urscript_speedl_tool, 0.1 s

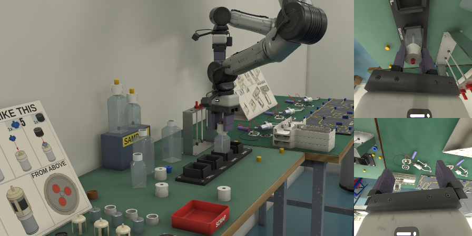R 167 197 1950, 0 100 0, 15 0 99, 94. L 140 362 1522, 0 100 0, -70 0 71, 33. Base. Camera 479, 0 21 98, 100 2 0

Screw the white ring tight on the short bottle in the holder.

speedl(in_tool([0.000, 0.000, 0.000, 0.00, 0.00, 0.00]), a=5) # right
rq_move(0) # right
speedl(in_tool([0.004, 0.000, 0.006, 0.00, 0.03, 2.23]), a=5) # left
rq_move(195) # left
set_base([0.000, 0.000, 0.00])
